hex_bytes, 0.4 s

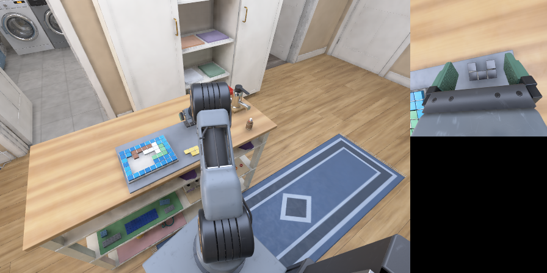R -81 638 747, -32 71 63, 89 -1 46, 93. Base. Camera 1514, 0 74 67, 100 0 0

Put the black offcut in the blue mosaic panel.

6E080991981280A81111D800800800
